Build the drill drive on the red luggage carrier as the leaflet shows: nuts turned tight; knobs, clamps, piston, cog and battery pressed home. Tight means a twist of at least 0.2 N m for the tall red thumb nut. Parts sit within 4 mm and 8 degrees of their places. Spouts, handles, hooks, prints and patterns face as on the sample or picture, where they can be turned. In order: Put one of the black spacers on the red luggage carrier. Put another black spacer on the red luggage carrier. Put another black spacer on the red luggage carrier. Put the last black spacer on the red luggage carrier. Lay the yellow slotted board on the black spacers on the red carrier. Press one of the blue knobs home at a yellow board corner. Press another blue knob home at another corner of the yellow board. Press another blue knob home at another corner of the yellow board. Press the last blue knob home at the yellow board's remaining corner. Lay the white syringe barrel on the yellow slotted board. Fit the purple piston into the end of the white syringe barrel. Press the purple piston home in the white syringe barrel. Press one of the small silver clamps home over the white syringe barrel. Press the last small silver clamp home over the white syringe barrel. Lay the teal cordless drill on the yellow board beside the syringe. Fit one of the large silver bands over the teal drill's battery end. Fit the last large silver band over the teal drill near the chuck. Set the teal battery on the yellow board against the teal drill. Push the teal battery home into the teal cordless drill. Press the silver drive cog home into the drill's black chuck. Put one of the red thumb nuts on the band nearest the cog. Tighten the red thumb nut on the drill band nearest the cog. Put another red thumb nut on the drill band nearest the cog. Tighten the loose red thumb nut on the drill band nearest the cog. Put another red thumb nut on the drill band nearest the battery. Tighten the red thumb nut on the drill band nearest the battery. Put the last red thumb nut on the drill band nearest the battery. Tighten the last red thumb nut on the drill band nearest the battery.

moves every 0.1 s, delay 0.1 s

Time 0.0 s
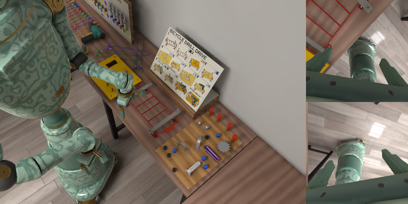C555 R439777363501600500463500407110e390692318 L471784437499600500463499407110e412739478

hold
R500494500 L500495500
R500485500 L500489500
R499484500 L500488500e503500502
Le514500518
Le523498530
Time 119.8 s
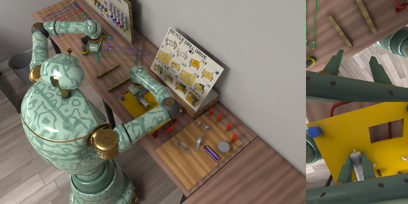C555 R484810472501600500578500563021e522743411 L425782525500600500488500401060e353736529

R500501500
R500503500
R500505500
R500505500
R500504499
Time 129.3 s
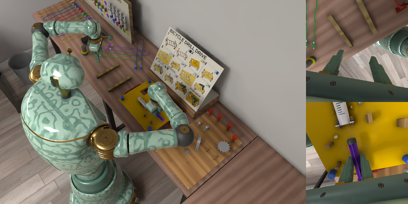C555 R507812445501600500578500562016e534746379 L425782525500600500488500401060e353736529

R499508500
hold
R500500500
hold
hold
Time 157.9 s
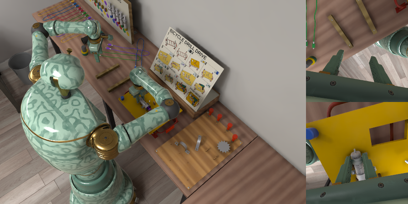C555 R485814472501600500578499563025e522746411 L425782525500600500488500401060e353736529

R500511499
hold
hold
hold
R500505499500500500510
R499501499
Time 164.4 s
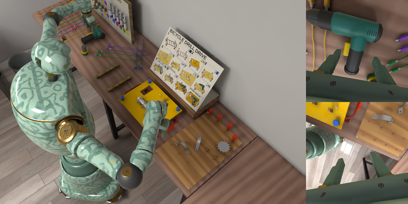C555 R507782399500600500597500475060e483729330 L394818625500600499563499422072e357746564

L499531506
L499530503501500500500
L500522500
L500514500
L500506500
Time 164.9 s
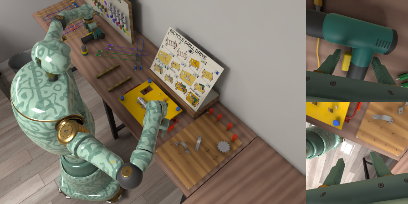C555 R507782399500600500597500475060e483729330 L393832627500600500563499422072e365752565

hold
hold
L499499500500500500460
L500500500500500500460
L500500500500500500460
hold
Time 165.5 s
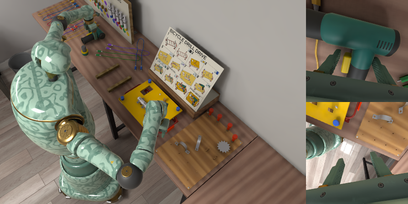C555 R507782399500600500597500475060e483729330 L393833627500600500563500422072e366754565

hold
hold
L499499500500500500460
L500499500500500500490
L500499500500500500490
L500499500500500500490
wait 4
L500494499
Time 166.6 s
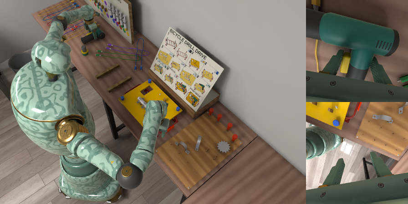C555 R507782399500600500597500475060e483729330 L394833627500600500562499422061e366754565

L500486499
L502473496
L506464490
L514462478
L522466466
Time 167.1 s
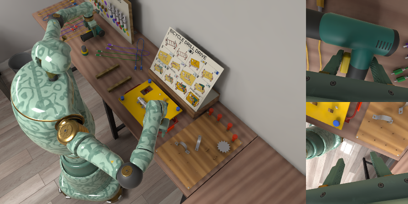C555 R507782399500600500597500475060e483729330 L395825626500600499562500422061e360749565

L528476457
L531486454
L532491453
L531492453
L531492452
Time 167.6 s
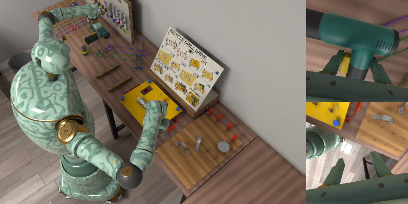C555 R507782399500600500597500475060e483729330 L409814604500600500563500422061e351744563

L532492452
L532492452
L532491452
L532491452e519500505
L531492453
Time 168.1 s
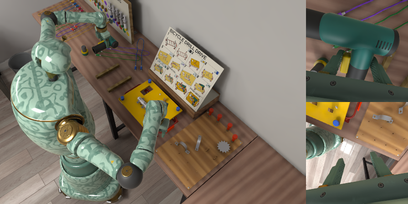C555 R507782399500600500597500475060e483729330 L423812582500600500563500422061e355745564

L531491453
L531492453
L532491452
L531492452
L530492453
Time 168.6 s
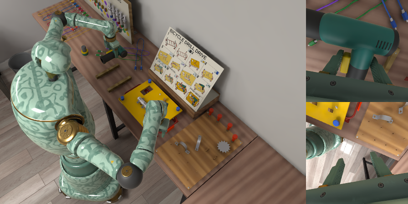C555 R507782399500600500597500475060e483729330 L440809557500600500563500422061e370746566

L530492454
L530491454e546495493
L530491454
L530491454
L530492454
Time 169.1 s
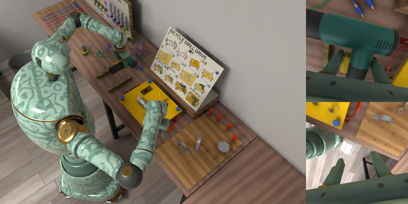C555 R507782399500600500597500475060e483729330 L458805529500600500562500422061e394745563

L530492454
L530491455
L530491454
L530491454
L530492455
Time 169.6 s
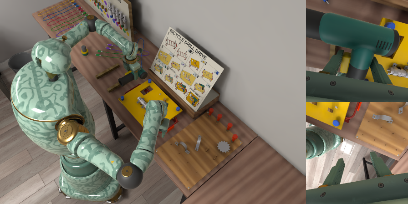C555 R507782399500600500597500475060e483729330 L475802504499600500562500422061e419742551

L530492455
L530491455
L531491454
L530491455
L530492455e525502452
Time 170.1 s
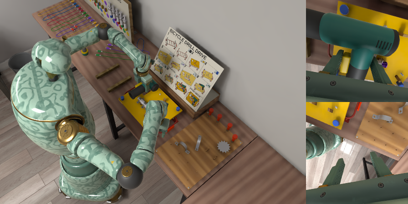C555 R507782399500600500597500475060e483729330 L491799479499600500562500422061e439739530

L531493454e522503447
L530495455
L526501461
L521508470
L512511483
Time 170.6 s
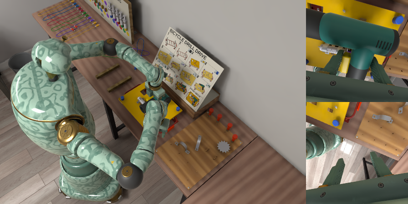C555 R507782399500600500597500475060e483729330 L506798455499600499562500422061e450741501

L504510495
L501506502
hold
hold
hold
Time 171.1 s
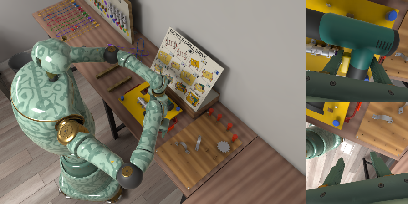C555 R507782399500600500597500475060e483729330 L510803450500600499562499422061e451745493

hold
hold
L498497501
hold
hold
hold
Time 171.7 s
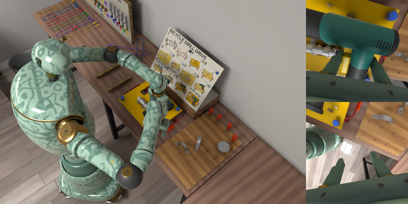C555 R507782399500600500597500475060e483729330 L510803451500600499562499422061e451745494

L499499501501500499500
L499503501
L498508502502499500500
L499511502
L499509501
L499505500
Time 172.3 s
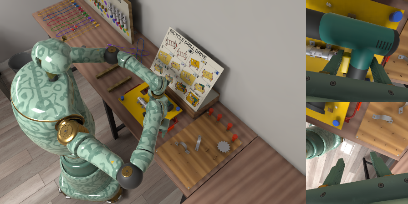C555 R507782399500600500597500475060e483729330 L509807451500600501563500422061e451747494

L499501500501500499500
hold
hold
hold
L499498501
L499500501
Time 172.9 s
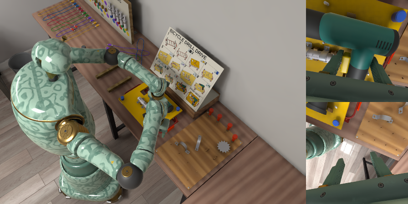C555 R507782399500600500597500475060e483729330 L509809451500600501563500422061e450748494

L499502500
L499502500
L499503500
L499503500
L499503500
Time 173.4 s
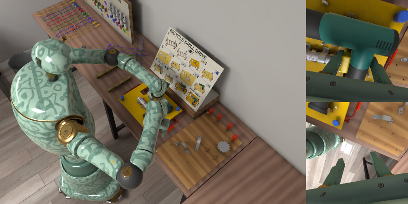C555 R507782399500600500597500475060e483729330 L509812451500600501563500422061e450749494

L499502500
L499501500
L499497500
hold
hold
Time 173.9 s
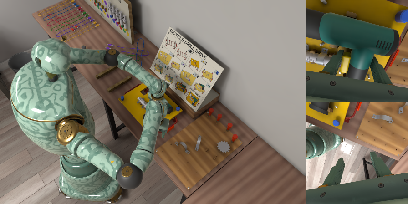C555 R507782399500600500597500475060e483729330 L509813451501600500563500422061e450750494

hold
hold
hold
L500498500501500500511
L500501500500500500500
L499502500
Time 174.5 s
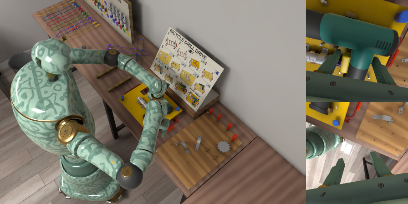C555 R507782399500600500597500475060e483729330 L509813451500600501563500422072e450750494

hold
hold
hold
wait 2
R504504501500502500500 L499491500
R510510503500504500500 L498480502
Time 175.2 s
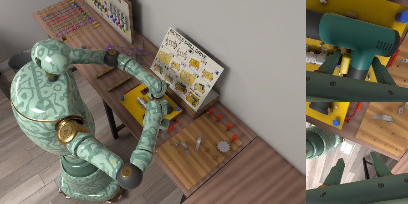C555 R507782399500600500597500475060e483729330 L509813451500600501563500422072e450750494

R520519505500508500500 L492468510
R529527506500511500500 L485463519
R535533508500514500500 L477468531
R538537509500515499500 L470477539
R539537510500515499500 L467486543
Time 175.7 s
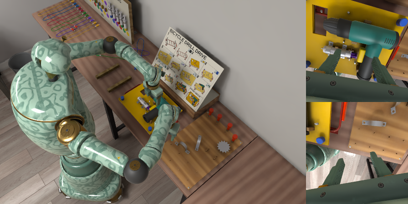C555 R521796402499600500590501457060e488734337 L502797461501600501563500422072e448741508

R539537509500516499500 L466489544
R537535508500515499500 L466491545
R533531507500513499500 L466491545
R524523506500510499500 L466492545
R515514504500506499500 L466491545
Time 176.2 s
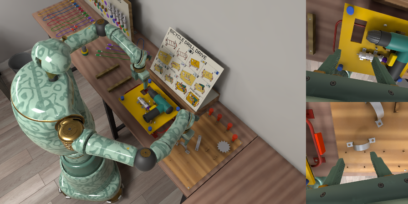C555 R539813406499600500577501436060e495743351 L486792483502600501563499422072e435736535

R507506502 L465491544
L465491544e458500534
L466492544500500501500
R499499500500501499500 L466492545
L466491545
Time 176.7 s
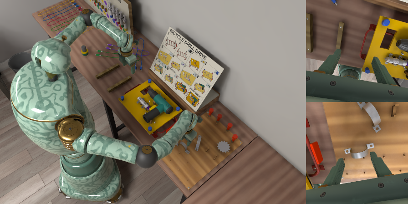C555 R543817407500600500574500432060e496745355 L469788507501600500563499422072e413734554

L466492544
L466492544
L469492542
L475493533
R500500499 L483496522
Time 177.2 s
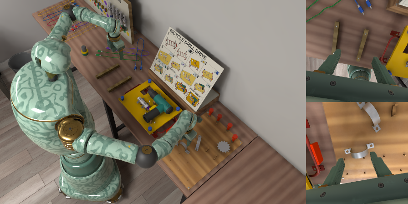C555 R543817407500600500573500432060e496745355 L450783532501600500563499422072e387734565

L492498510
hold
hold
hold
hold
R500502500500499500500
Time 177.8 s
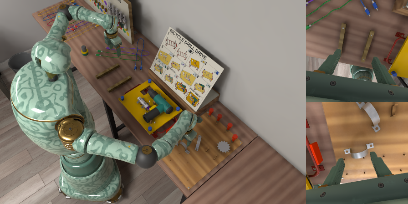C555 R543817407500600500573500432060e496745355 L447782536501600501563500422072e381735565

R500507499
R500515497
R501520496500499500500
R501523497
R500522498
